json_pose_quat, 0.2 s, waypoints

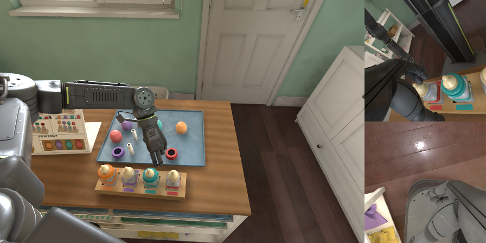R 181 -242 505, 47 68 -56, -40 -40 -83, 81, tips 13 -10 103, 18 89 104, 3 90 105, -11 90 102, -24 88 86. L 390 243 932, 0 0 -100, 68 74 0, 64, tips 13 -1 105, 20 -78 105, 5 -77 106, -8 -34 54, -18 -34 47. Base. Head 22 48. Camera 125 30 1469, 62 25 -74, 38 -93 0
{"right": {"position": [0.181, -0.242, 0.505], "rotation": [0.456, -0.828, 0.305, -0.116], "gripper": 0.081, "thumb": [0.013, -0.010, 0.103], "index": [0.018, 0.089, 0.104], "middle": [0.003, 0.090, 0.105], "ring": [-0.011, 0.090, 0.102], "little": [-0.024, 0.088, 0.086]}, "left": {"position": [0.390, 0.243, 0.932], "rotation": [0.002, 0.363, 0.932, 0.001], "gripper": 0.064, "thumb": [0.013, -0.001, 0.105], "index": [0.020, -0.078, 0.105], "middle": [0.005, -0.077, 0.106], "ring": [-0.008, -0.034, 0.054], "little": [-0.018, -0.034, 0.047]}, "base": [0.000, 0.000, 0.000], "head": [0.386, 0.838]}

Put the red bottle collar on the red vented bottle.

{"left": {"position": [0.432, 0.240, 0.916], "rotation": [0.000, 0.187, 0.982, -0.001], "gripper": 0.065, "index": [0.019, -0.078, 0.105], "middle": [0.005, -0.078, 0.106], "ring": [-0.008, -0.034, 0.055], "little": [-0.018, -0.034, 0.048]}, "head": [0.388, 0.838]}
